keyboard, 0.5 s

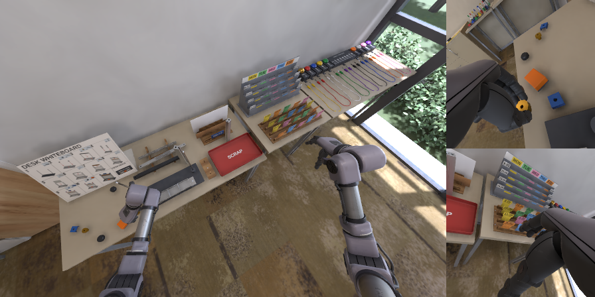R 400 599 277, 0 100 0, 0 0 100, 96, tips 15 -12 123, 26 105 124, 5 106 125, -16 106 122, -40 102 103. L -457 849 56, 0 100 0, 75 0 67, 16, tips 16 -31 124, 22 -62 125, 5 -63 125, -12 -43 56, -28 -40 51. Base. Head 0 63. Camera 950, 0 89 45, 100 0 0

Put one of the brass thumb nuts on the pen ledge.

L> d32 f16 w45 q21 x15
